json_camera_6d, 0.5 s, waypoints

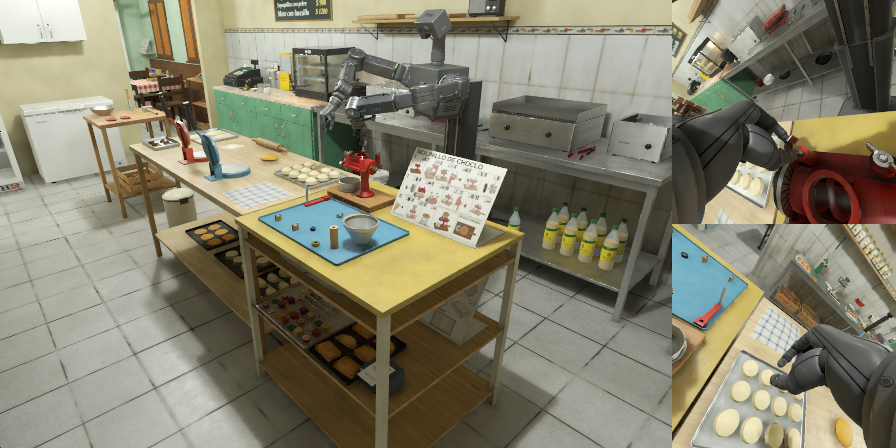R -39 -465 2160, 3 91 41, -88 22 -42, 5, tips 13 27 105, 13 52 105, 6 37 62, -8 34 55, -18 33 50. L 122 -365 2004, 6 91 41, -22 42 -88, 3, tips 12 -28 104, 14 -49 105, 6 -38 53, -8 -36 47, -18 -35 43. Base. Camera 765, -3 -91 -42
{"right": {"position": [-0.039, -0.465, 2.160], "rotation": [0.477, 0.350, -0.806, -0.878, 0.221, -0.424], "gripper": 0.005, "thumb": [0.013, 0.027, 0.105], "index": [0.013, 0.052, 0.105], "middle": [0.006, 0.037, 0.062], "ring": [-0.008, 0.034, 0.055], "little": [-0.018, 0.033, 0.050]}, "left": {"position": [0.122, -0.365, 2.004], "rotation": [0.974, 0.032, -0.224, -0.217, 0.417, -0.883], "gripper": 0.003, "thumb": [0.012, -0.028, 0.104], "index": [0.014, -0.049, 0.105], "middle": [0.006, -0.038, 0.053], "ring": [-0.008, -0.036, 0.047], "little": [-0.018, -0.035, 0.043]}, "base": [0.000, 0.000, 0.000]}

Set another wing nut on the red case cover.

{"right": {"position": [-0.039, -0.465, 2.160], "rotation": [0.477, 0.351, -0.806, -0.878, 0.221, -0.424], "gripper": 0.005, "thumb": [0.013, 0.027, 0.105], "index": [0.013, 0.052, 0.105], "middle": [0.006, 0.037, 0.062], "ring": [-0.008, 0.034, 0.056], "little": [-0.017, 0.033, 0.049]}, "left": {"position": [0.123, -0.352, 2.010], "rotation": [0.973, 0.015, -0.232, -0.218, 0.404, -0.888], "gripper": 0.000, "thumb": [0.014, -0.043, 0.099], "index": [0.015, -0.036, 0.100], "middle": [0.006, -0.038, 0.053], "ring": [-0.008, -0.036, 0.047], "little": [-0.018, -0.034, 0.043]}, "base": [0.000, 0.000, 0.001]}
